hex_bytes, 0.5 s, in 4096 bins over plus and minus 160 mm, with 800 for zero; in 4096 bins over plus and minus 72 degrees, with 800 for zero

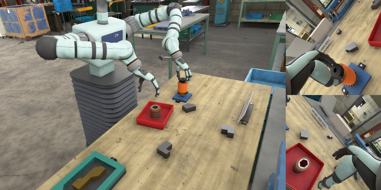R -3 423 791, -1 100 0, 88 1 -48, 74, tips 13 -4 105, 18 83 106, 3 82 106. L 189 479 1020, 0 100 1, -71 -1 71, 32, tips 13 -18 104, 18 -63 105, 3 -62 105. Base. Camera 594, -3 48 87, 100 6 0

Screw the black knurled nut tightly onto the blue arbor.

8027FE7FE8008008001458008008008008008008008008008008008067FD7EDD42C90800800800800800800800800800800800800
